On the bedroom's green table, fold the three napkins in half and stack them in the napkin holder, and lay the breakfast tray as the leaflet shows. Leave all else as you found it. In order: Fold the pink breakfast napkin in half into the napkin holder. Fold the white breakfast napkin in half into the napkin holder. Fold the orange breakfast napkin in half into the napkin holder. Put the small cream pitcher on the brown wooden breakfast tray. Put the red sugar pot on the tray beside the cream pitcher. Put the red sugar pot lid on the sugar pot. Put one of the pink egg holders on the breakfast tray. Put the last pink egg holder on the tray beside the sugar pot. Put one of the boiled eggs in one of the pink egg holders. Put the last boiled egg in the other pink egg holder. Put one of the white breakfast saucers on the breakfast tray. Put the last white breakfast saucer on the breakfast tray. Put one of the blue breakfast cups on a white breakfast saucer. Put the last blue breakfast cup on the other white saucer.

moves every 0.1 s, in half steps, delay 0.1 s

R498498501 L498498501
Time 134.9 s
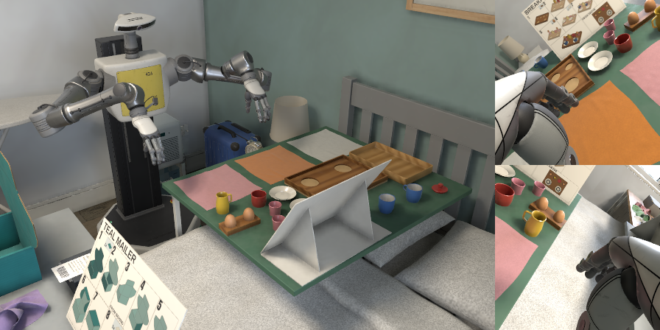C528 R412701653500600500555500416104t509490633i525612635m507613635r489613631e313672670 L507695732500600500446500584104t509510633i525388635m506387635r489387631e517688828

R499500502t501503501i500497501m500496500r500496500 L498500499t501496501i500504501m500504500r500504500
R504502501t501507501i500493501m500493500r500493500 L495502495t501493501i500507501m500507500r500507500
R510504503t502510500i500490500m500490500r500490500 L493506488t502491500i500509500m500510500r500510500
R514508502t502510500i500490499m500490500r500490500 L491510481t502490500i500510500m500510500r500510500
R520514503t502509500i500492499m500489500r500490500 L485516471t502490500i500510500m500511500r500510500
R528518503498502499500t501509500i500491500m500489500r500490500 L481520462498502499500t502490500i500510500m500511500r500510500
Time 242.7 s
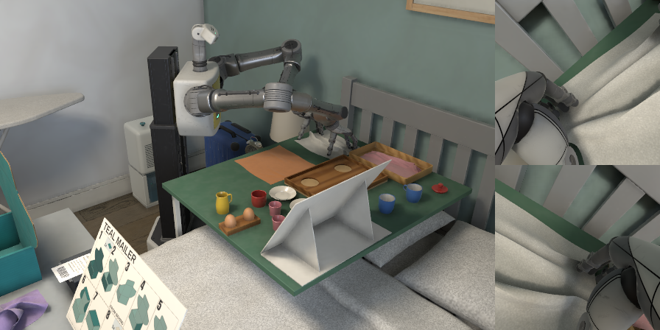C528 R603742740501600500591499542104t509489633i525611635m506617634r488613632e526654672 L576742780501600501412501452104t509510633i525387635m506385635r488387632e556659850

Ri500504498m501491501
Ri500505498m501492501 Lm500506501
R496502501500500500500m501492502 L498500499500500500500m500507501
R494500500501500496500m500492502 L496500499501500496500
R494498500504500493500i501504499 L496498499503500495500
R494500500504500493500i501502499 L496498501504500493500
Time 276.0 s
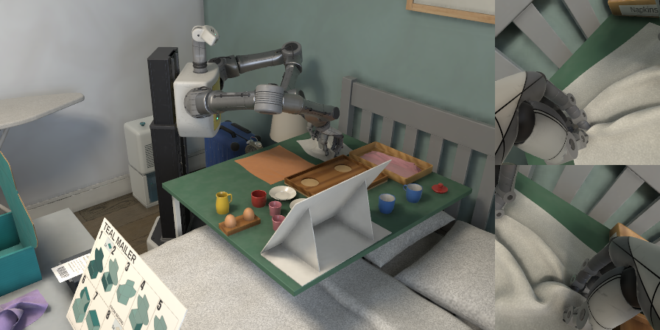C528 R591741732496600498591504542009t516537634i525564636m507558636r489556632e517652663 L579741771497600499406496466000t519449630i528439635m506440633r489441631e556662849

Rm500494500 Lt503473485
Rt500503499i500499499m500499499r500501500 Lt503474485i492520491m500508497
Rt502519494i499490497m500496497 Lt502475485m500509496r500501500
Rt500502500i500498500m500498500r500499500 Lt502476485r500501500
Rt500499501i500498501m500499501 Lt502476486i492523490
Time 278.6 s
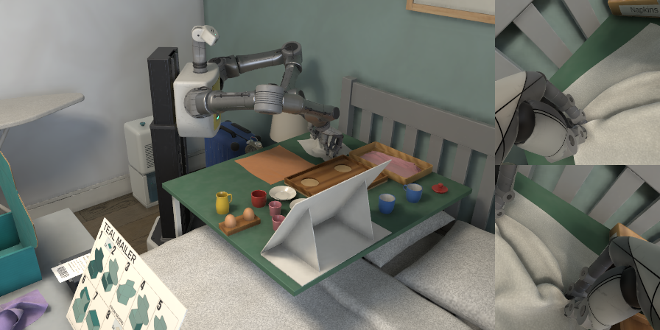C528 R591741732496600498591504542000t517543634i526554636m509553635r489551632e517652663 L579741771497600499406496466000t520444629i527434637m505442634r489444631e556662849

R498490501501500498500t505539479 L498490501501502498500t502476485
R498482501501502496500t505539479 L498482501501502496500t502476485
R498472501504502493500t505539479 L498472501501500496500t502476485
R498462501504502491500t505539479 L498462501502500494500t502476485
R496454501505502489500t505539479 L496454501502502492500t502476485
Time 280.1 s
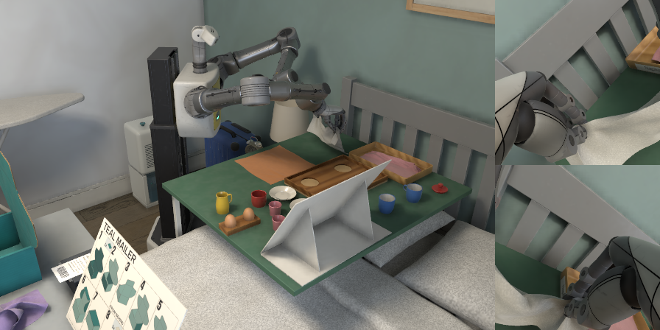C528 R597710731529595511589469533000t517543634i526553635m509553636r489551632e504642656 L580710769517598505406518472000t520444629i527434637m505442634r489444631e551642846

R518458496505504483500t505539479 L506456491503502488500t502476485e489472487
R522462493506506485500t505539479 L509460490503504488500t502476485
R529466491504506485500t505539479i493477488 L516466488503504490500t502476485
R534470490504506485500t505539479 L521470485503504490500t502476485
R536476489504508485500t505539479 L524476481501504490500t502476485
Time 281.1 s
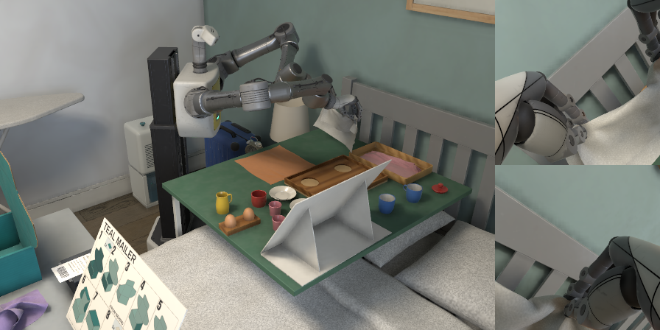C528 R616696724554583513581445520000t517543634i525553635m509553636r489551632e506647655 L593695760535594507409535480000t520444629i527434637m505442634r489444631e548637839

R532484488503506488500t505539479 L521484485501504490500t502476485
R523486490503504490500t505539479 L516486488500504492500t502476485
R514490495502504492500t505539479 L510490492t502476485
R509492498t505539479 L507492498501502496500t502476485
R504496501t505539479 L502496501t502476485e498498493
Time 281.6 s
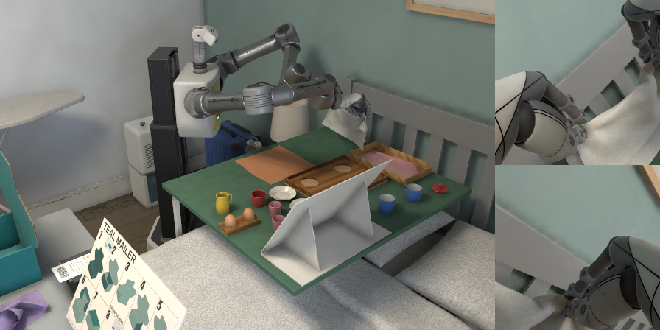C528 R622693722560579513578439515000t517543634i525553635m509553636r489551632e508650656 L597693756540591507410541484000t520444629i527434637m505442634r489444631e548637836

Rt505539479 Lt502476485
Rt505539479 L498498501498500499500t502476485
Rt505539479 Lt502476485
Rt505539479 Lt502476485
Rt505539479 Lt502476485
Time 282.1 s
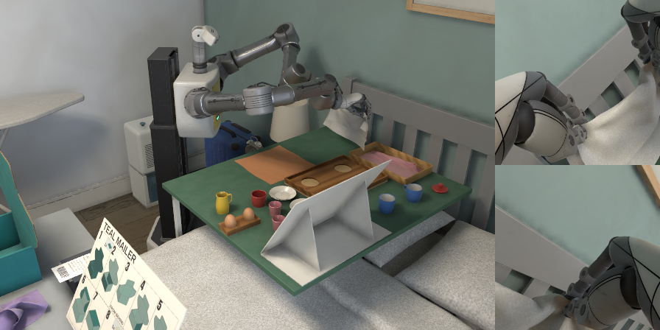C528 R623693722560579512578439515000t517543634i525553635m509553636r489551632e508650656 L598693756540591507410541484000t520444629i527434637m505442634r489444631e548636836

Rt505539479 Lt502476485
Rt505539479 Lt502476485
Rt505539479 Lt502476485
Rt505539479 Lt502476485
Rt505539479 Lt502476485
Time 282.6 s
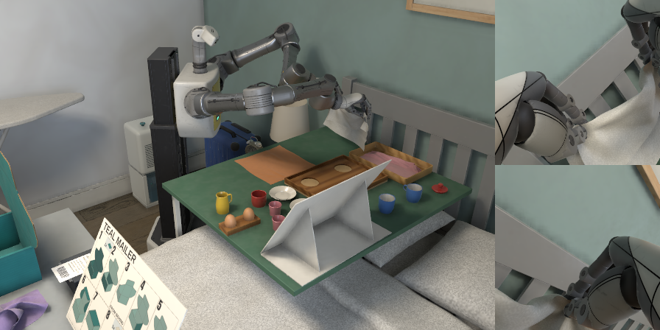C528 R623693722560579512578439515000t517543634i525553635m509553636r489551632e508650656 L598693756540591507410541484000t520444629i527434637m505442634r489444631e548636836

Rt505539479 Lt502476485
Rt505539479 Lt502476485
Rt505539479 Lt502476485
R500498500t505539479 L500498500t502476485
R503496495t505539479 L502498494t502476485
R507496487t505539479e503494505 L505500487t502476485
R509496480t505539479e501496502 L511500482t502476485
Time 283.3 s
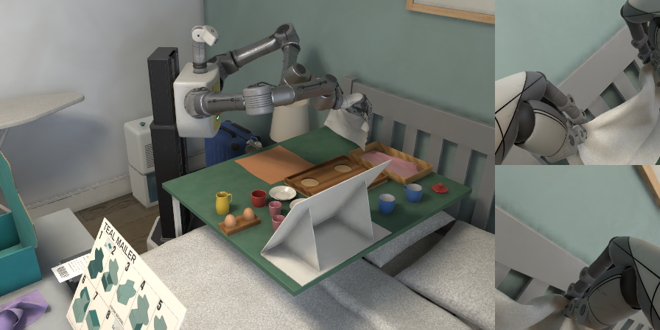C528 R624693720560579512578439515000t517543634i525553635m509553636r489551632e508649656 L598693754540591507410541484000t520444629i527434637m505442634r489444631e548637834

R515496473t505539479e501494502 L515502475t502476485
R519498466498498499500t505539479 L519502468t502476485
R522496462t505539479 L520504464t502476485
R522496462500498500500t505539479 L520504464501500498500t502476485
R522494462t505539479 L520502464t502476485
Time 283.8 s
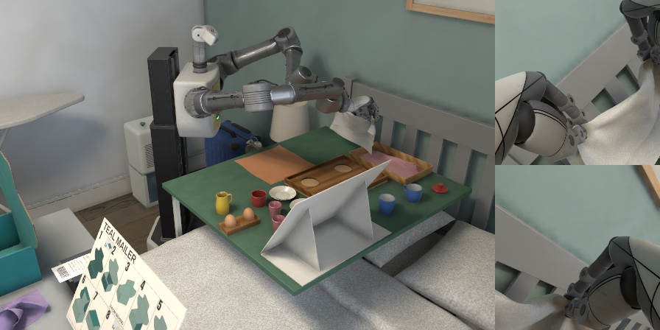C528 R630693711560579513577439517000t517543634i525553635m509553636r489551632e507647657 L604694745540591508410541484000t520444629i527434637m505442634r489444631e548640825

R522496462500498500500t505539479 L522502464499500498500t502476485
R522496464t505539479 L522502464t502476485
R522496464t505539479 L520504464t502476485e495518457
R522496462t505539479 L520504464t502476485e493518457
R522494462498498499500t505539479 L520502464499500496500t502476485
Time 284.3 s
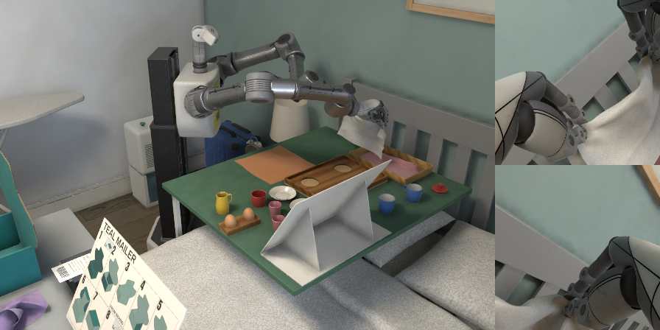C528 R636692700559579514577439518000t517543634i525553635m509553636r489551632e510638664 L610695735540591508410541483000t520444629i527434637m505442634r489444631e547644814

R522492462t505539479 L521502466t502476485
R520494462t505539479 L521502466t502476485
R521498460500500500500t505539479e528500534 L522504464499502498500t502476485
R523498460t505539479e529512524 L520506462t502476485
R522500462498498501500t505539479e530520520 L520506464t502476485
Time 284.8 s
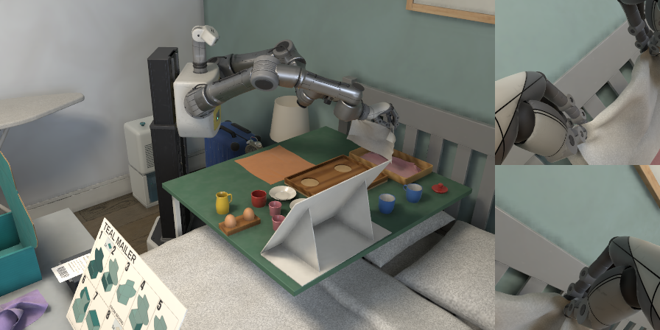C528 R643692689559579515577439519000t517543634i525553635m509553636r489551632e516632675 L617697724542591508411542484000t520444629i527434637m505442634r489444631e544650802

R522502464498498501500t505539479e531526516 L519508466499502496500t502476485
R519510468499496502500t505539479e530534512 L518516470t502476485
R517516474499494502500t505539479e530540510 L515524473500504494500t502476485
R511522480497494503500t505539479e528542505 L511528482500504494500t502476485
R507520489498494501500t505539479 L506526491499504496500t502476485
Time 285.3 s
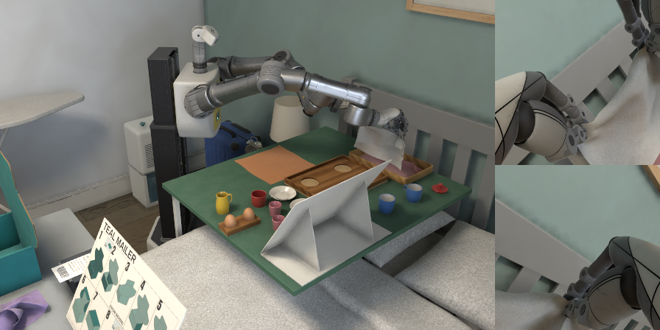C528 R648696680556581517578442524000t517543634i525553635m509553636r489551632e522639677 L622702716544589507412545485000t520444629i527434637m505442634r489444631e541659792

R503512497t505539479 L503516497499502496500t502476485
R501506498498498499500t505539479 L498508499t502476485
R498500499t505539479 L498504501501502498500t502476485
Rt505539479 Lt502476485
R497498503500500500500t505539479 Lt502476485
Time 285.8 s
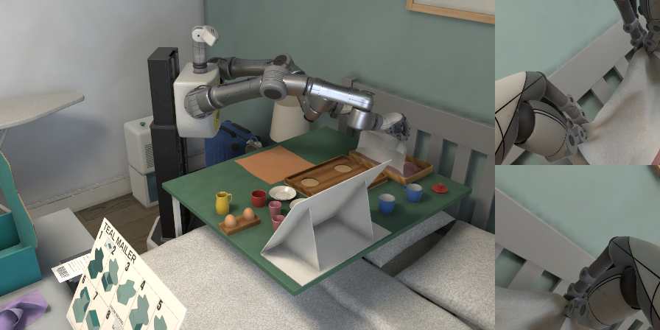C528 R649698679555581517577442526000t517543634i525553635m509553636r489551632e524641677 L623705715546588506413547487000t520444629i527434637m505442634r489444631e541661792

Rt505539479 Lt502476485
Rt505539479 Lt502476485
Rt505539479 Lt502476485
Rt505539479 Lt502476485
Rt505539479 L495496503t502476485
Rt505539479 Lt502476485
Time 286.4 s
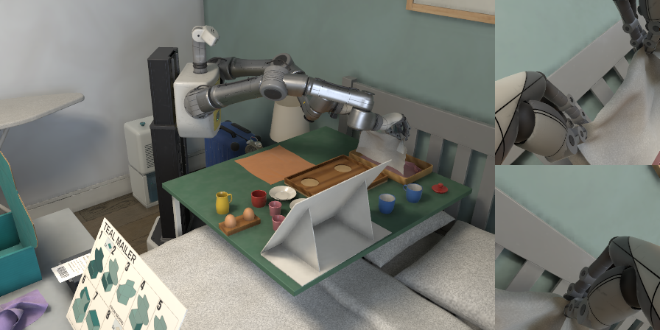C528 R649698679555582518577442526000t517543634i525553635m509553636r489551632e524641677 L623705715546588506413547487000t520444629i527434637m505442634r489444631e541661792

Rt505539479 Lt502476485
Rt505539479 Lt502476485
R497496503t505539479 Lt502476485
Rt505539479 L497498503t502476485
Rt505539479 Lt502476485e503522497
Rt505539479 Lt502476485e506534500
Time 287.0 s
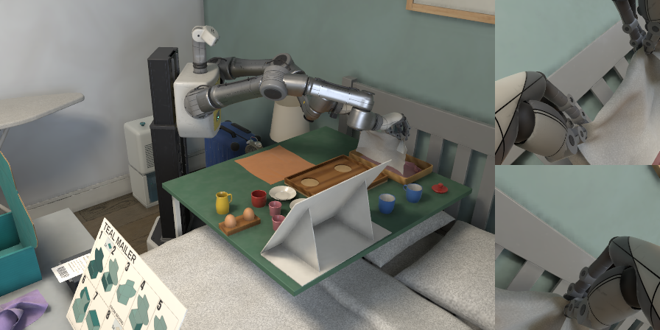C528 R649698679555582518577442526000t517543634i525553635m509553636r489551632e524641677 L622705715546588506413547487000t520444629i527434637m505442634r489444631e542662792

R498498501t505539479 L499500504t502476485
R498500501t505539479 L498502501t502476485e500524492
R496504499t505539479 L496504499t502476485e497518487
R497508497501500502500t505539479 L497512497500498500500t502476485e491516481
R499512496t505539479 L499516496t502476485e488516474
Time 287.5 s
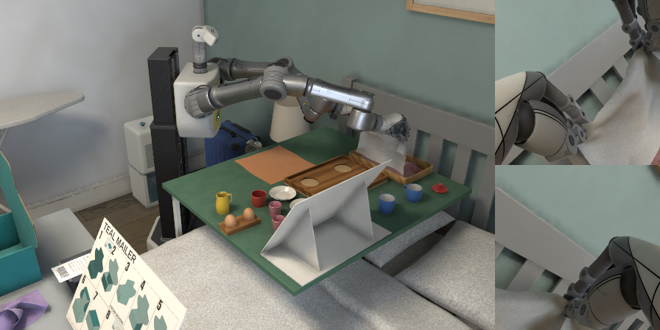C528 R649699679555582518578443526000t517543634i525553635m509553636r489551632e524642677 L622707714546589507413546486000t520444629i527434637m505442634r489444631e542666791

R501518496t505539479 L499518496501498498500t502476485
R504518499t505539479 L502520499501496498500t502476485
R509518506t505539479 L509518506t502476485
R512516511t505539479 L512516511500498500500t502476485
R512516516t505539479 L512512516500498500500t502476485
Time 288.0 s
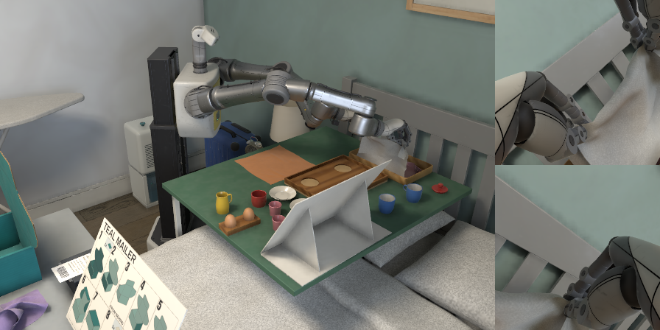C528 R651705679554582518578443526000t517543634i525553635m509553636r489551632e527647678 L625712714546588508413547484000t520444629i527434637m505442634r489444631e541670788

R511516513t505539479 L509510513500498500500t502476485
R512514511t505539479 L509508513499498502500t502476485
R513514514t505539479 L507508512499498502500t502476485
R512514516t505539479 L507508512498498501500t502476485
R512514516t505539479 L507506512498498501500t502476485
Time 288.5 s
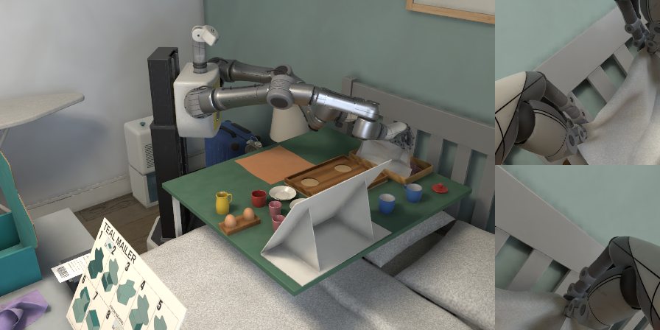C528 R656710682554582518578443526000t517543634i525553635m509553636r489551632e531652682 L628715717545589509413545483000t520444629i527434637m505442634r489444631e541673788

R513514514t505539479 L509506513499496502500t502476485
R512516511t505539479 L508506510t502476485
R509518513t505539479 L504506509t502476485
R504520507t505539479 L500504508500500500500t502476485
R497520503499500502500t505539479 L497502505t502476485
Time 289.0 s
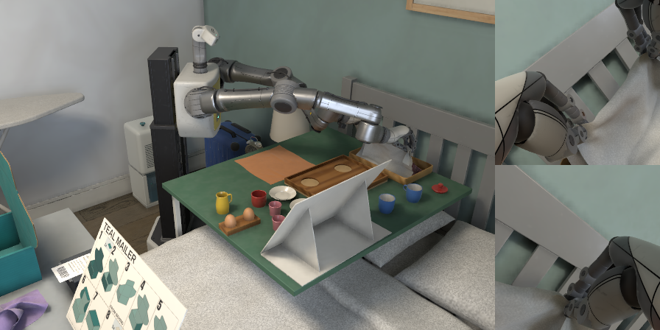C528 R659715684554582518578443526000t517543634i525553635m509553636r489551632e535658685 L630717719543590510412544481000t520444629i527434637m505442634r489444631e541675788

R490518499t505539479 L492502500500502500500t502476485
R485518494t505539479 L486500496t502476485
R482516491498500501500t505539479 L485498496500502500500t502476485
R480512491t505539479 L485498494t502476485
R478508490499500502500t505539479 L485498496t502476485
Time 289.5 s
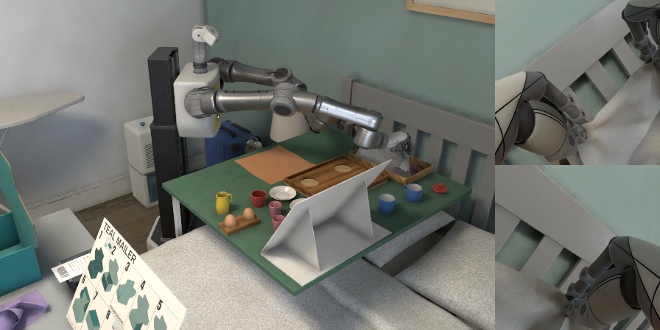C528 R656720682552583517579445526000t517543634i525553635m509553636r489551632e533659682 L628718717543590509412544482000t520444629i527434637m505442634r489444631e541675788

R476508488t505539479 L483498493499502502500t502476485
R478506490t505539479 L483498493t502476485
R480504489499500502500t505539479 L485498496t502476485
R485504494t505539479 L486498496t502476485
R488502497t505539479 L492498500498502499500t502476485
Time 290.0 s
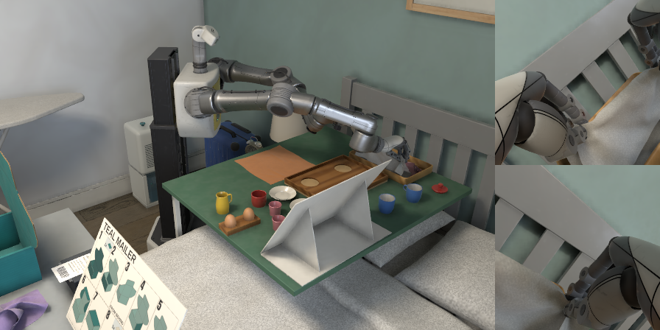C528 R652723679551584517580446526000t517543634i525553635m509554636r489551632e530658678 L625718714543590509412543483000t520444629i527434637m505442634r489444631e540675787

R492500498t505539479 Lt502476485
R494498500t505539479 L497498503500500500500t502476485
Rt505539479 Lt502476485
Rt505539479 Lt502476485
Rt505539479 Lt502476485
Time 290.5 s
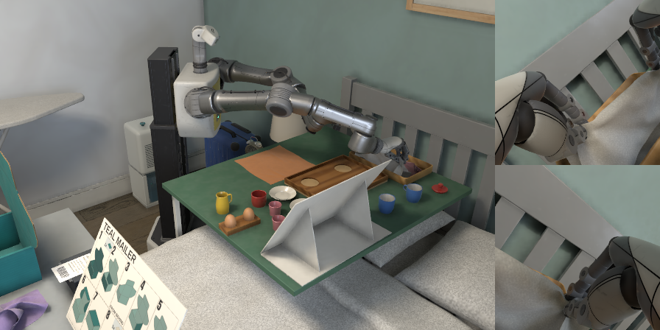C528 R651723678551584518580446526000t517543634i525553635m509554636r489551632e530658677 L624718714543590508411543484000t520444629i527434637m505442634r489444631e540675787

Rt505539479 Lt502476485
Rt505539479 Lt502476485
Rt505539479 Lt502476485
Rt505539479 Lt502476485
R498500501t505539479 L495500503t502476485
R499506504498500501500t505539479 L493504502t502476485
R501512504t505539479 L493508502t502476485
R503514505498500501500t505539479 L497510503t502476485e494510492
R506514508499500504500t505539479 L504514507t502476485e495508497
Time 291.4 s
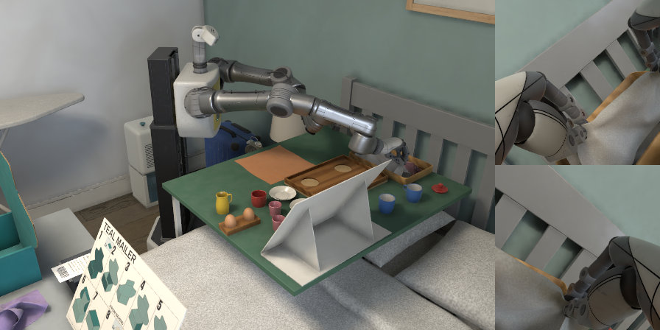C528 R651725679550585517580447527000t517543634i525553635m509554636r489551632e531660678 L624720714543590508411543483000t520444629i527434637m505442634r489444631e540675787

R510512511499500504500t505539479 L509514513499500502500t502476485e498512499
R511512513497500503500t505539479 L514514518499500504500t502476485e502522501
R511510513497500503500t505539479 L514514516498500506500t502476485e501522498
R509508513t505539479 L514514516498500506500t502476485
R507508512499500502500t505539479 L512514516498502506500t502476485
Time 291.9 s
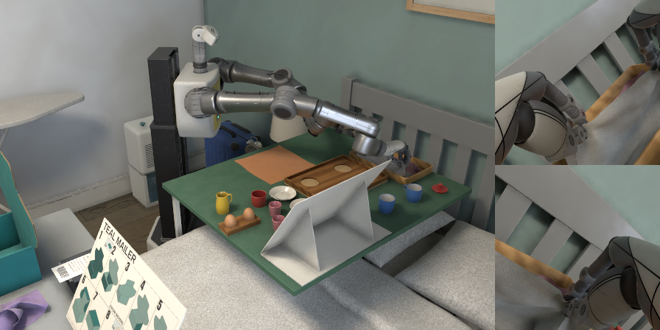C528 R655729681547587516582450528000t517543634i525553635m509554636r489551632e535664684 L627725717540592507410540483000t520444629i527434637m505442634r489444631e541678788

R508506508498500501500t505539479 L512514516498502506500t502476485
R508508510498500501500t505539479 L512514516498502506500t502476485
R508508510499502502500t505539479 L513514514498502506500t502476485
R508510510499502502500t505539479 L512514516498502506500t502476485
R508508510498500501500t505539479 L512516516498502506500t502476485
